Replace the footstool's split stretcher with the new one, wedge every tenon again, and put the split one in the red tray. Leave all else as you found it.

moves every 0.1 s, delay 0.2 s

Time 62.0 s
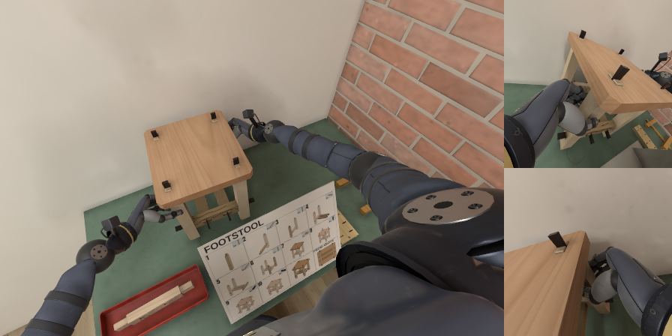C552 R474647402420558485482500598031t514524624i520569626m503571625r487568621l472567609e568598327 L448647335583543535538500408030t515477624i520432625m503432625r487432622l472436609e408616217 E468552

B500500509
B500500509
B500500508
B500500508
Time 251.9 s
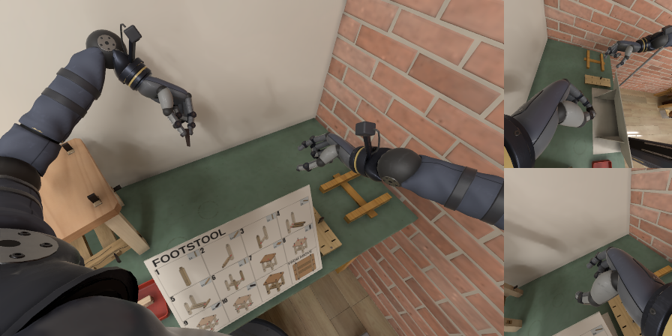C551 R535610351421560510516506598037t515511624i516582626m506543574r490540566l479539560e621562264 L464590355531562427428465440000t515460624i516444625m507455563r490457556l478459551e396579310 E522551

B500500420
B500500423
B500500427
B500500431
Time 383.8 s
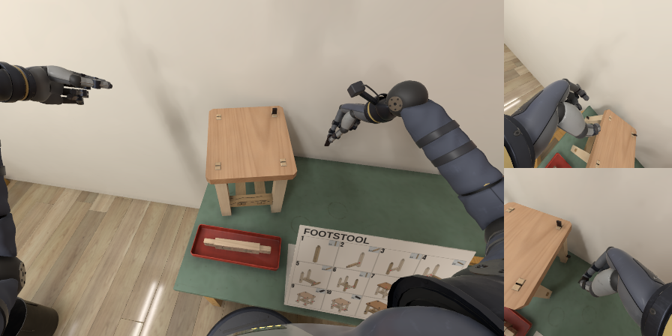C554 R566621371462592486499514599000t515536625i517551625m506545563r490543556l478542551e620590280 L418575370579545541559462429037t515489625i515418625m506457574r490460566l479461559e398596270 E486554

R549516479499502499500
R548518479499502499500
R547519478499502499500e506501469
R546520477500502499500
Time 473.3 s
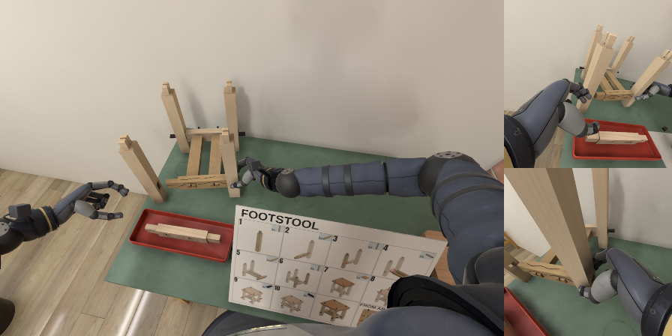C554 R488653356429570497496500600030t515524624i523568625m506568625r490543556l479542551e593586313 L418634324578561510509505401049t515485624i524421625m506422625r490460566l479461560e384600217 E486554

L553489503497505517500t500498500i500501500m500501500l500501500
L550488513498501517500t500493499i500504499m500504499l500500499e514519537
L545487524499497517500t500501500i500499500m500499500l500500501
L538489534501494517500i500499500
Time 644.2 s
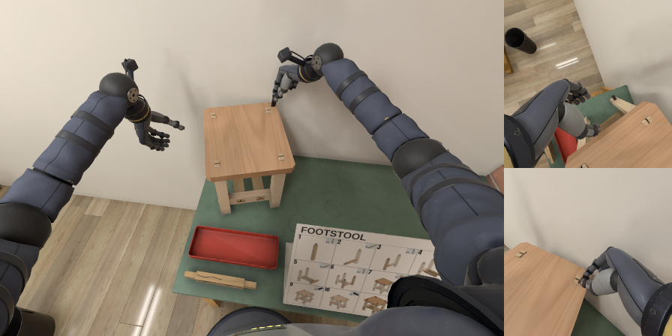C554 R521614412464593497483497598000t515539625i516555626m507545563r490542557l478542552e581584320 L443623379563572530576436492058t515490624i521416625m504417625r488416622l472414610e408586286 E486554

R503516501500501505500e503506496
R504509500
R501502500500500501500
hold
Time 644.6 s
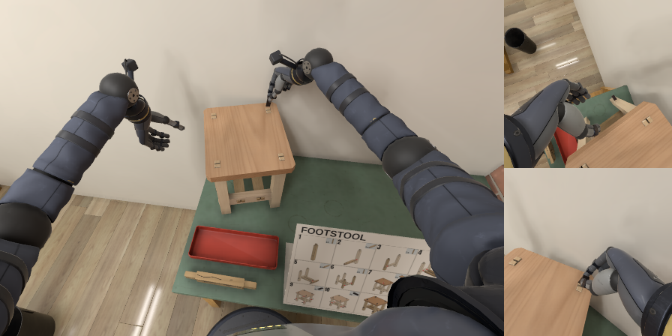C554 R518618415462592500488495599000t515539625i516555626m507545563r490542557l478542552e578585321 L443623379563572530576436492058t515490624i521416625m504417625r488416622l472414610e408586286 E486554

hold
hold
R501500499
R501502500500501500500
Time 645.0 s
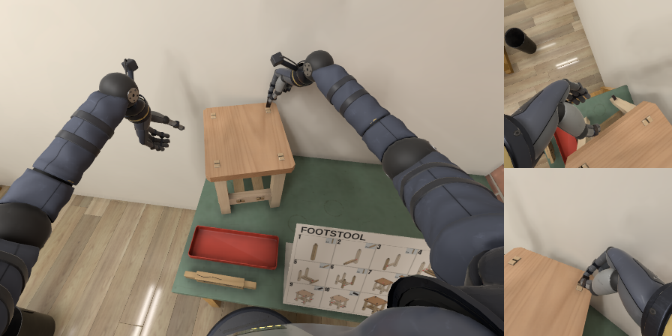C554 R518619415461592500488495599000t515539625i516555626m507545563r490542557l478542552e578585320 L443623379563572529576436492058t515490624i521416625m504417625r488416622l472414610e408586286 E486554

R502505500
R501505500
R500505500
R500504499
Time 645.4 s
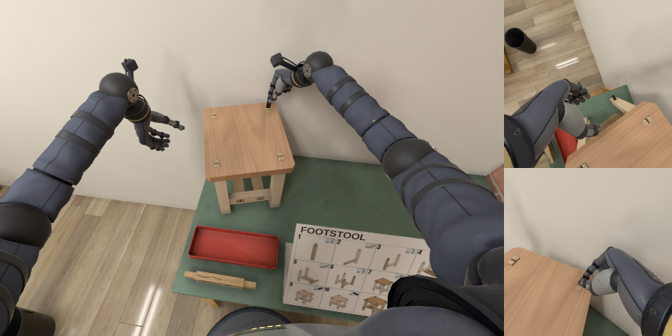C554 R518620415461592500489495599000t515539625i516555626m507545563r490542557l478542552e578585320 L443623379563572529576436492058t515490624i521416625m504417625r488416622l472414610e408586286 E486554

R500504499
R500504500500501500500
R500504500
R498504499500500497500
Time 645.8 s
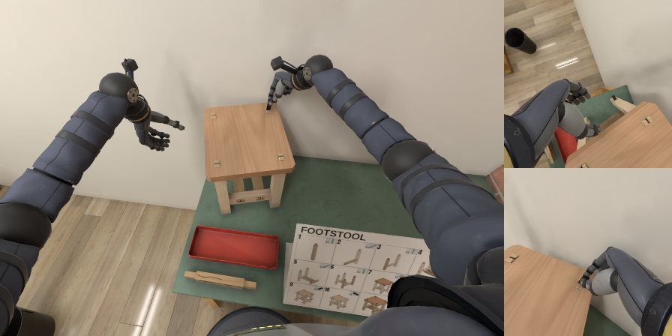C554 R519622415461592500489495599000t515539625i516555626m507545563r490542557l478542552e578586320 L443623379563572529576436492058t515490624i521416625m504417625r488416622l472414610e408586286 E486554

R497504499501500494500
R495503499502500491500
R495503499502500490500
R496501500501500493500
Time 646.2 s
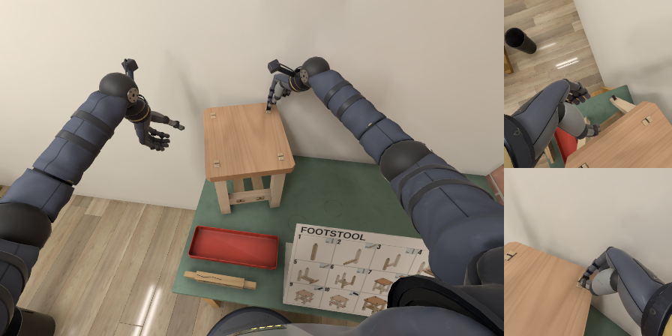C554 R518624415465594501489495599000t515539625i516555626m507545563r490542557l478542552e577586320 L443623379563572529576436492058t515490624i521416625m504417625r488416622l472414610e408586286 E486554

hold
hold
hold
R500502499t503517493i503485494m500499502r500500501l501499501
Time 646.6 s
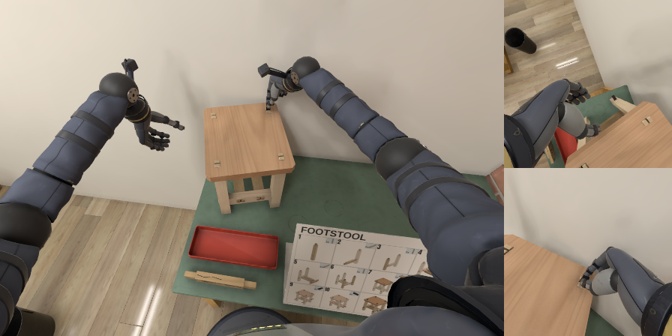C554 R517624415474597502489495599000t515539625i516555626m507545563r490542557l478542552e575586321 L443623379563572529576436492058t515490624i521416625m504417625r488416622l472414610e408586286 E486554

R500504499t504528487i505474487
R500505499t505534482i506468482m500500501l501500500
R500505500i506467481m500501499r500500499
R500505500r500501498l500500499
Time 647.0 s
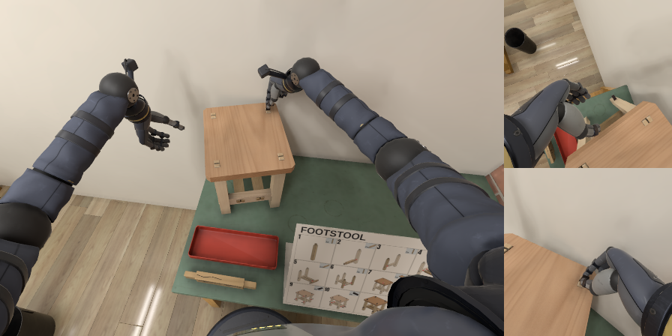C554 R517625415474597502489495599000t516540624i517555626m507544565r490542558l478541552e575586321 L443623379563572529576436492058t515490624i521416625m504417625r488416622l472414610e408586286 E486554

R500505500l500500499
R500505500m500500499
R500505500
R500506500
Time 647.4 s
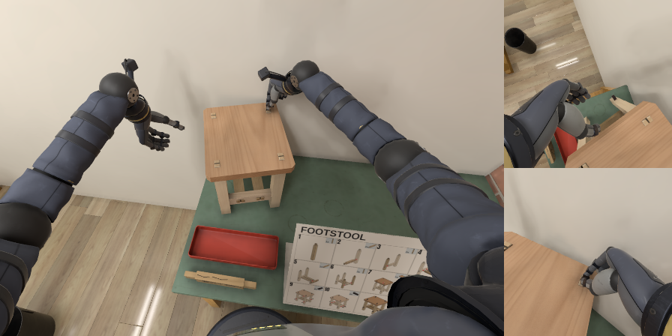C554 R517627415474597502489495599000t516541624i516555625m507545564r490543556l478541551e575587321 L443623379563572530576436492058t515490624i521416625m504417625r488416622l472414610e408586287 E486554

R500506500
hold
hold
hold
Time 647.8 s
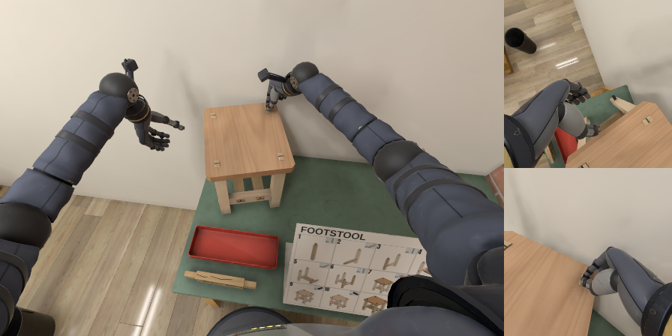C553 R517628415474596503489494599000t516541624i516555625m507545563r490543556l478542551e574587321 L443623379563572530576436492058t515490624i521416625m504417625r488416622l472414610e408586287 E486554

R500501501500500500500
hold
hold
hold
R500500500
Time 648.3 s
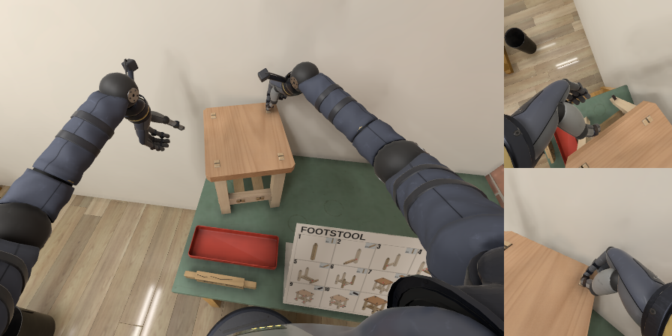C554 R517627415474596503489494599000t516541624i516555625m507545563r490543556l478542551e575587321 L443623379563572530576436492058t515490624i521416625m504417625r488416622l472414610e408586287 E486554

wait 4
Rt502517493i503482493
Rt500499500i500499500
Rt500499500i500501500
Rt500498500i500503500
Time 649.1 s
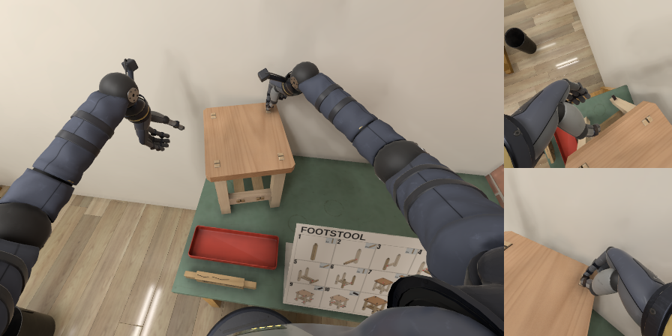C554 R517627415474596503489494599000t516540624i516555625m507545563r490543556l478542551e575587321 L443623379563572530576436492058t515490624i521416625m504417625r488416622l472414610e408586287 E486554

Rt500498500i499504500
Rt500492500i499508500m500500502r500499502l500499501
Rt500490500m500498506r500500504l500500503
Rt500493500m500499504r500499505l500499503
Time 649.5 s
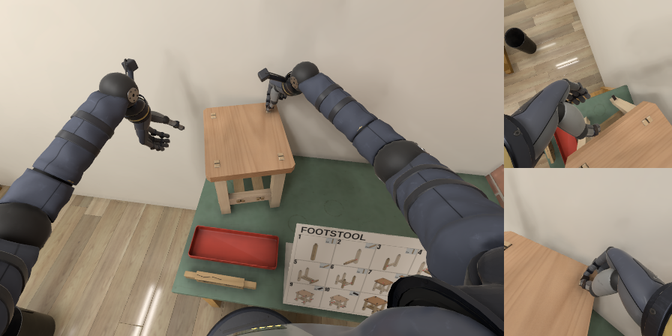C554 R517627415474596503489494599000t515537624i516558626m507545563r490543556l478542551e575587320 L443623379563572529576436492058t515490624i521416625m504417625r488416622l472414610e408586286 E486554

Rm500499507r500499503l501498506
Rr500497504
Rm500500505r500498504l500500503
Rl500500502
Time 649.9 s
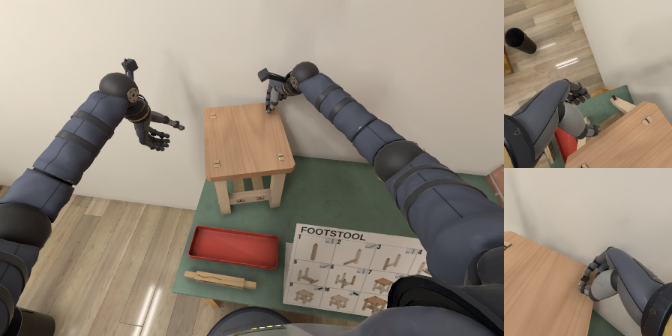C554 R517627415474596503489494599011t515529624i515564626m507544568r490542561l478540555e575587320 L443623379563572529576436492058t515490624i521416625m504417625r488416622l472414610e408586286 E486554

Rm499500502r500500502
Rr500500502
Rl501500501
R500495500499500500500
R501485500498500499500
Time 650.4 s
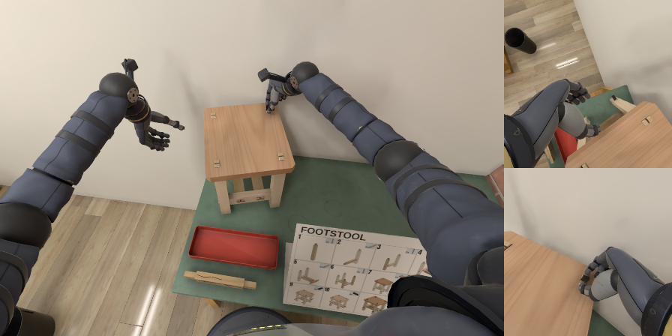C554 R517627415474596503489494599011t515528624i515565626m506543574r490540565l478539559e575587320 L443623379563572529576436492058t515490624i521416625m504417625r488416622l472414610e408586286 E486554

R505479498498500501500
R511481493497499504500
R522492486496499507500
R533503479494499511500
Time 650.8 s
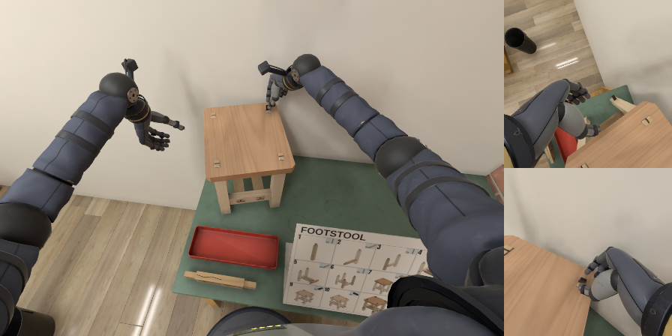C554 R518622414474596501489496599011t515528624i515565626m506543574r490540566l479539560e576585321 L443623379563572529576436492058t515490624i521416625m504417625r488416622l472414610e408586286 E486554

R542511475493499513500
R545513472493499513500
R545513471494499512500
R544513471495500511500
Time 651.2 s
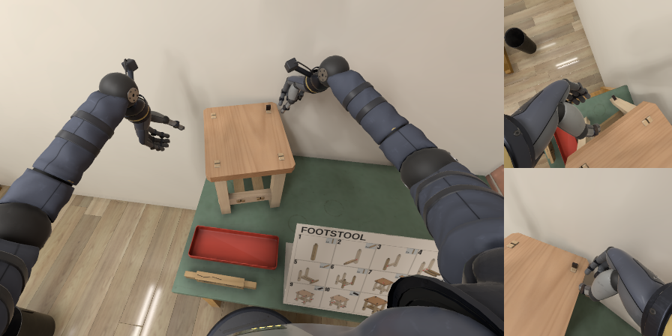C554 R530622406461592493487502599011t515528624i515565626m506543574r490540566l479539560e589588314 L443623379563572529576436492058t515490624i521416625m504417625r488416622l472414610e408586286 E486554

R544513471496500509500
R544513470497500508500
R544513470498500507500
R544513471498501506500
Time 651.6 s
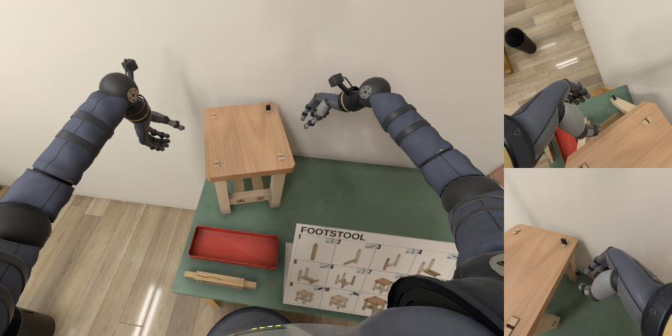C554 R548627394447584487487507599011t515528624i515565626m506543574r490540566l479539560e605591301 L443623379563572529576436492058t515490624i521416625m504417625r488416622l472414610e408586286 E486554

R543513471499501506500e527492467
R543513470500501505500e525491467
R543513470501501503500
R543513470502501502500
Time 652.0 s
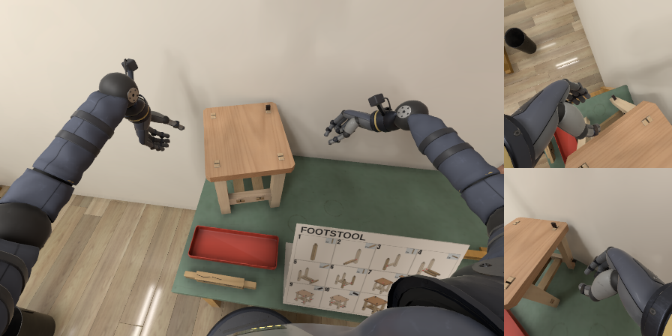C554 R567633381439578486487508599011t515528624i515565626m506543574r490540566l479539560e617589286 L443623379563572529576436492058t515490624i521416625m504417625r488416622l472414610e408586286 E486554

R543513470502502501500
R542513469502502500500
R541513469503502500500
R541514468504503499500
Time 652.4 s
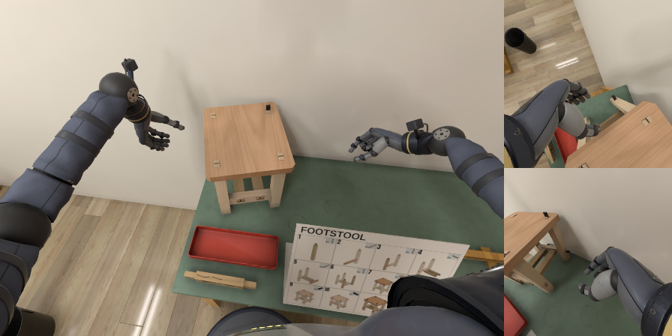C554 R585638368436576490489504599011t515528624i515565626m506543574r490540566l479539560e625586271 L443623379563572529576436492058t515490624i521416625m504417625r488416622l472414610e408586286 E486554

R541514468504503497500
R541514468504503496500
R540514468505503496500
R539515467505504495500
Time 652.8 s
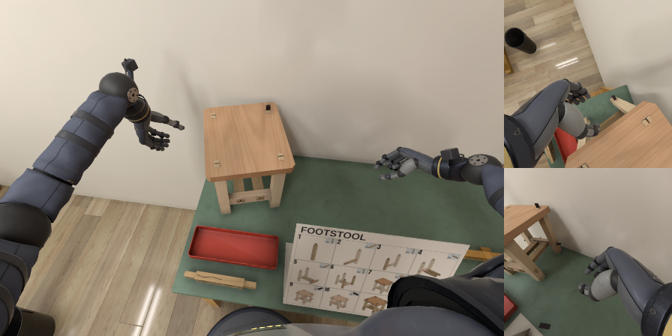C554 R603644355437578497494499600011t515528624i515565626m506543574r490540566l479539560e628586257 L443623379563572529576436492058t515490624i521416625m504417625r488416622l472414610e408586286 E486554

R539515466505504493500
R538515465505504492500e494504470
R536516465505505491500e492504470
R534517464505506490500e490505470
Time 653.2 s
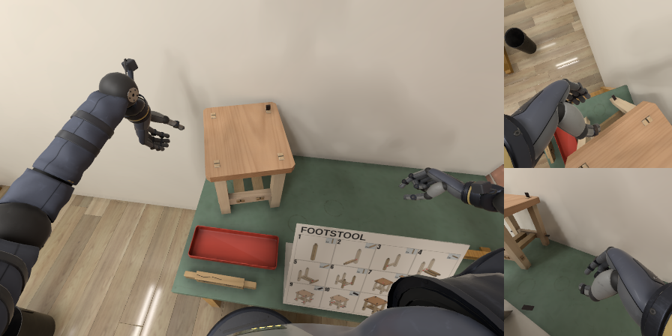C554 R620650341444582507499491600011t515528624i515565626m506543574r490540566l479539560e626589243 L443623379563572529576436492058t515490624i521416625m504417625r488416622l472414610e408586286 E486554

R532518463504506489500
R530519461504506488500
R526521460503506487500
R522523458501507487500
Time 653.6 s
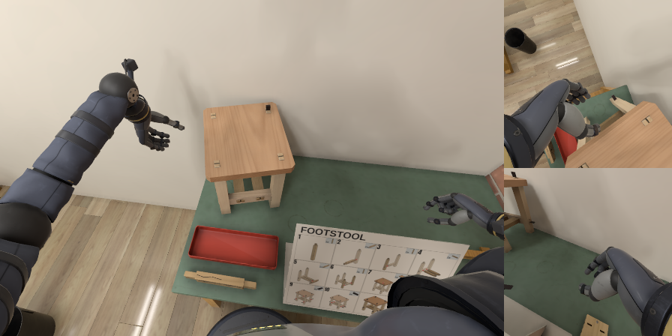C554 R636657326457589517505484599011t515528624i515565626m506543574r490540566l479539560e621592230 L443623379563572529576436492058t515490624i521416625m504417625r488416622l472414610e408586286 E486554

R516524458500507488500
R511527456498506491500e482504475
R504528457496504494500
R499528458494503497500
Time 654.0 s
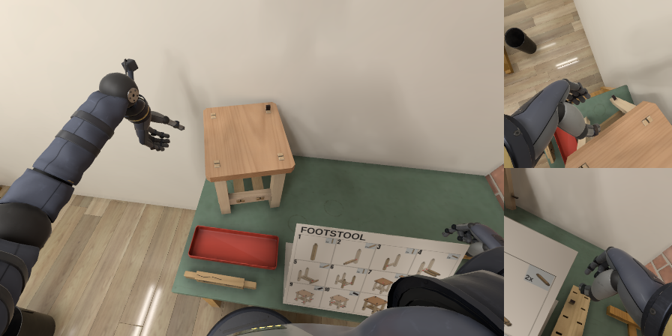C554 R646667309476594523512480597011t515528624i515565626m506543574r490540566l479539560e613596218 L443623379563572529576436492058t515490624i521416625m504417625r488416622l472414610e408586286 E486554

R495526463494503500500
R493523468494502503500
R492519474494500504500
R493515480495500504500
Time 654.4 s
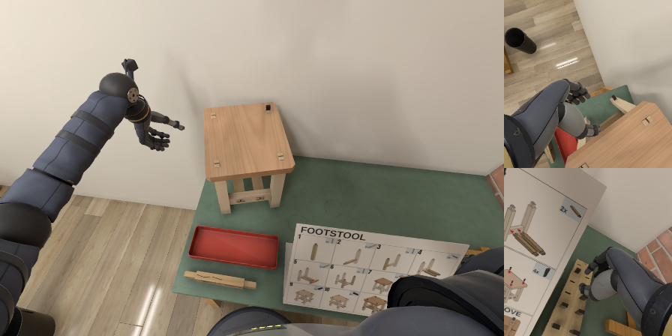C554 R647679291482597517516486598011t515528624i515565626m506543574r490540566l479539560e606597210 L443623379563572529576436492058t515490624i521416625m504417625r488416622l472414610e408586287 E486554

R494510486496500503500
R497505494498500502500
hold
hold
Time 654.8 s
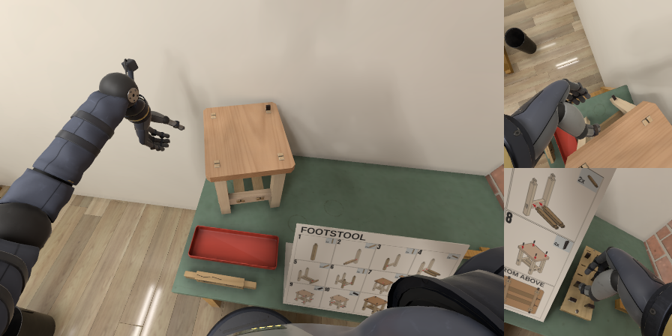C554 R644686282477597510517494598011t515528624i515565626m506543574r490540566l479539560e605597209 L443623379563572529576436492058t515490624i521416625m504417625r488416622l472414610e408586286 E486554

hold
R500506500
R499513500
R499515500501501500500
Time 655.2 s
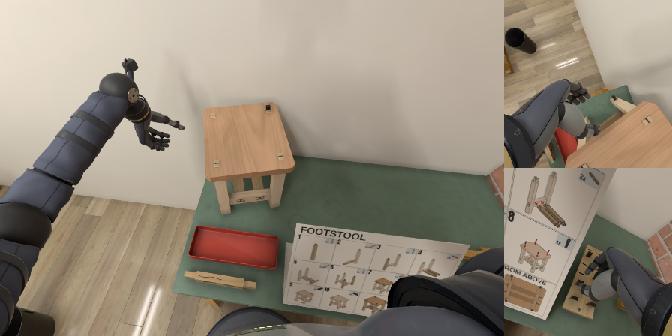C554 R644686281477597510517494598011t515528624i515565626m506543574r490540566l479539560e605598210 L443623379563572529576436492058t515490624i521416625m504417625r488416622l472414610e408586286 E486554

R500514500
R500512500
R500509501
R500505501
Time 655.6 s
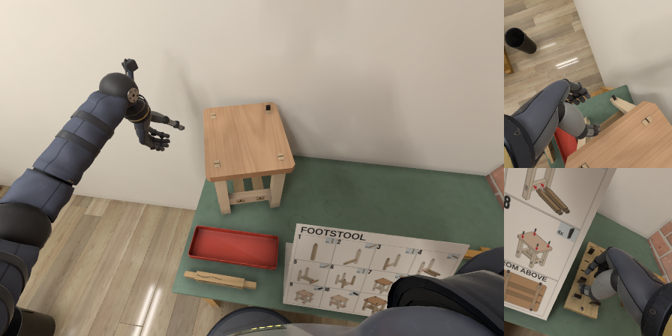C554 R643692281476597511518493598011t515528624i515565626m506543574r490540566l479539560e603602212 L443623379563572529576436492058t515490624i521416625m504417625r488416622l472414610e408586286 E486554

R500502500
hold
hold
Rt500505500i501494500
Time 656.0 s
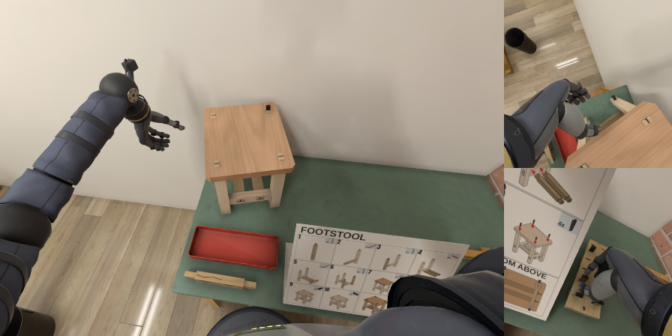C554 R643694282477597511518493598011t515528624i515565626m506543574r490540566l479539560e603603214 L443623379563572529576436492058t515490624i521416625m504417625r488416622l472414610e408586286 E486554

hold
Rt500505500i501493500
Rt500504500i500493500
Rt500504500i500494500
Rt500504500i501493499
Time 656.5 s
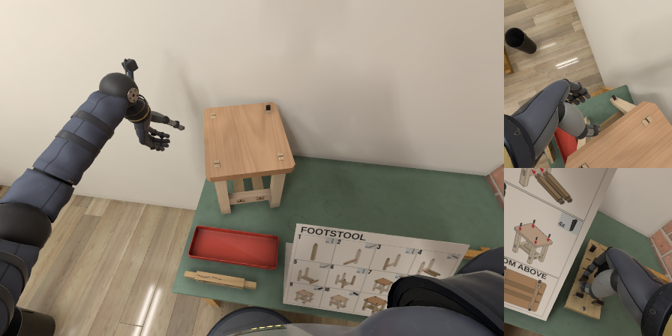C554 R643694282477597511518493598003t515533624i516558626m506543574r490540566l479539560e603603214 L443623379563572529576436492058t515490624i521416625m504417625r488416622l472414610e408586286 E486554

Rt500504500i501496499
Rt500502499i501495498
Rt500506498i501491497m500500499r500501498l500500499
Rt501510496i502487495m501500497r500500497l500500497
Ri502488496l501500497
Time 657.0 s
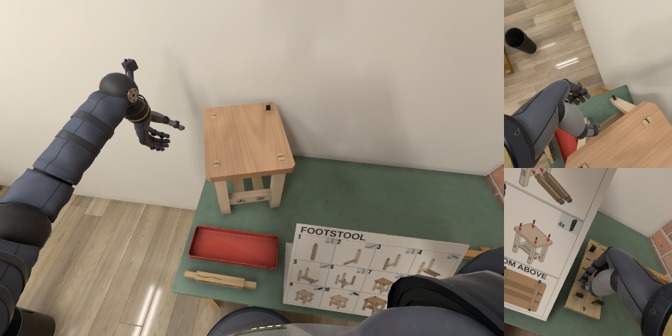C554 R643694282477597511518493598000t515536625i517554626m506544574r490540566l479539560e603603214 L443623379563572529576436492058t515490624i521416625m504417625r488416622l472414610e408586286 E486554

Rm500500497r500500497
Rm500500497r500500497l501501498
Rm500500497l501500498
Rm500500497r500500497l500500498
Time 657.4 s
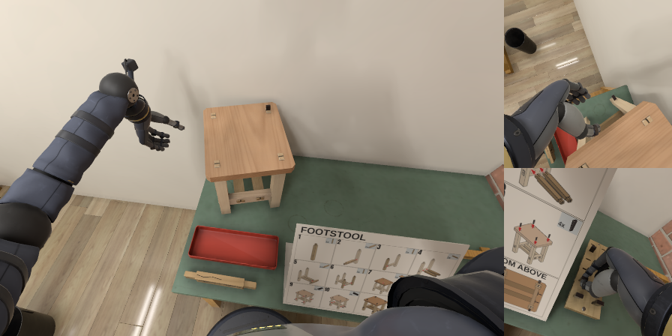C554 R643694282477597511518493598000t515537624i517553626m506544570r490540563l479539557e603603214 L443623379563572529576436492058t515490624i521416625m504417625r488416622l472414610e408586286 E486554

R500495499t501509497i502490496m500500497l500500498
R500486499m500500497r500501497l500500498e506489490
R500478500t501508498i501491497m500500497l500501498
R500472502500499500500m500500497r500501498l500501498
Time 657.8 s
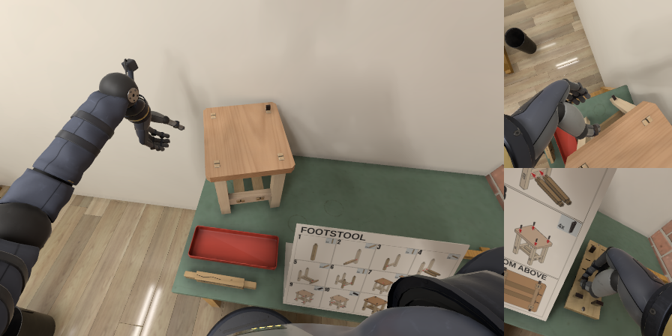C554 R643693281477597511518493598000t515536624i517553626m506544567r490540560l479540554e603603214 L443623379563572529576436492058t515490624i521416625m504417625r488416622l472414610e408586286 E486554

R502472511502497498500m500501498r500501498
R505477525504493494500
R506480536506491493500r499501499l500501499
R505479542506490493500i501492497r499502499
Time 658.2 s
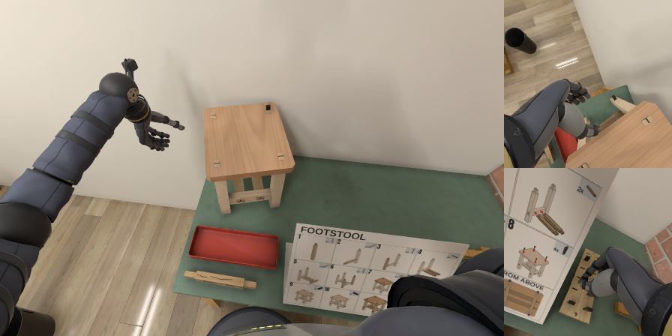C554 R644682285479597512514491599000t515536624i517553626m506544563r490541557l478541552e606596209 L443623379563572530576436492058t515490624i521416625m504417625r488416622l472414610e408586287 E486554

R502479544506490494500
R499478544505490496500r500501500e516498522
R495478543504491498500e517496522
R490478543504492500500e515496522
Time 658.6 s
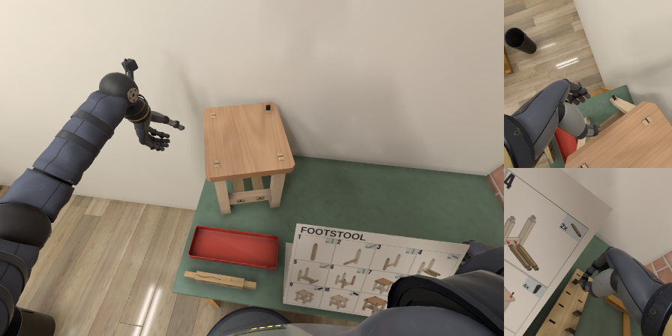C554 R646673303486597517499482598000t515536624i516553626m506545563r490543556l478542551e610596215 L443623379563572529576436492058t515490624i521416625m504417625r488416622l472414610e408586286 E486554

R485479541503493503500
R480478539502494505500
R475478535501495506500
R471479532501495506500
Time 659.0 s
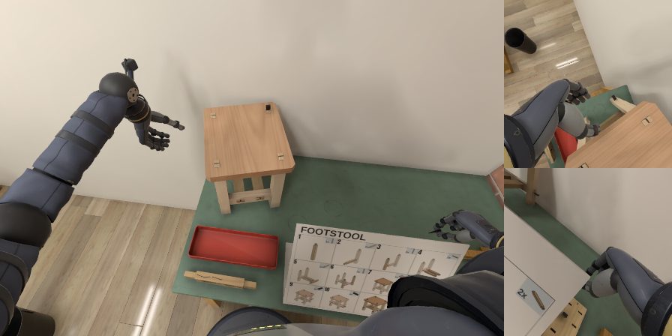C554 R641664321482596520487478597000t515536624i516553626m506545563r490543556l478542551e617595224 L443623379563572530576436492058t515490624i521416625m504417625r488416622l472414610e408586286 E486554

R467479529501496507500e509494514
R464479525501497507500
R462479522502497506500
R461480520502497506500
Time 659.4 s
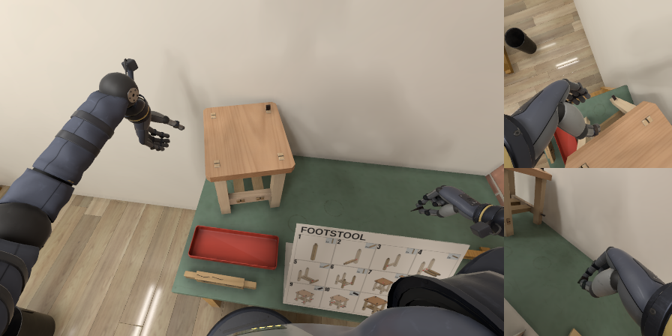C554 R628655334472594520483475595000t515536624i516553626m506545563r490543556l478542551e621593232 L443623379563572529576436492058t515490624i521416625m504417625r488416622l472414610e408586286 E486554

R460480518502497505500
R459479517503497504500
R458479515503497503500e506493507
R458480514503498503500e508490509
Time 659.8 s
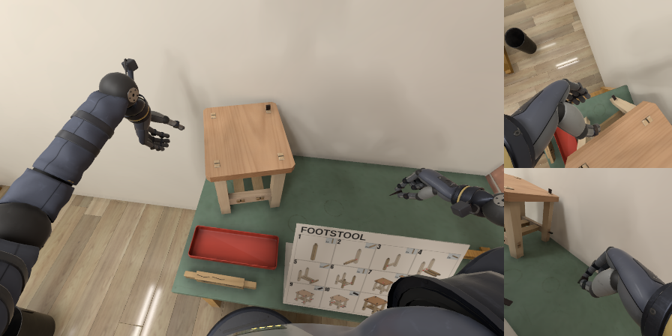C554 R610646343464591521481471594000t515536624i516553626m506545563r490543556l478542551e623591235 L443623379563572529576436492058t515490624i521416625m504417625r488416622l472414610e408586286 E486554

R457480513503498503500
R457480512
R456480512501499501500
R456481511
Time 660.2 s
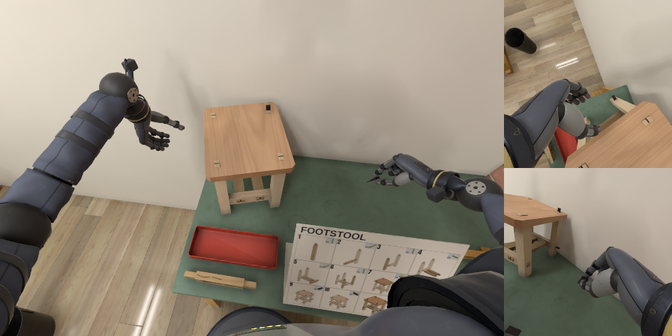C554 R592637349460589523479467592000t515536624i516553626m506545563r490543556l478542551e626588239 L443623379563572530576436492058t515490624i521416625m504417625r488416622l472414610e408586287 E486554

R455481511500499501500
R454482510499500501500e497507522
R455482510498501501500e486528518
R455481510497502500500e480535520
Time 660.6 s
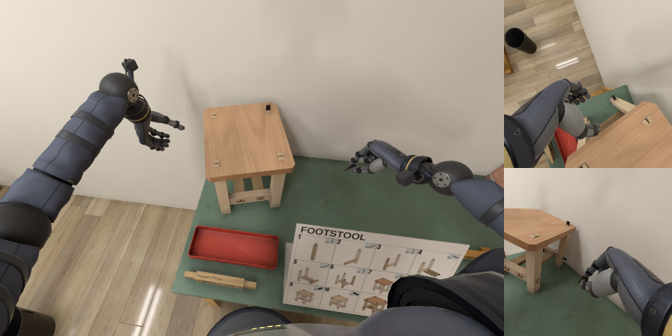C554 R573629354459588522478467592000t515536624i516553626m506545563r490543556l478542551e632579249 L443623379563572530576436492058t515490624i521416625m504417625r488416622l472414610e408586286 E486554

R455482510495502499500e478533528
R454483510494502498500
R454484510493503498500
R455485510491504497500
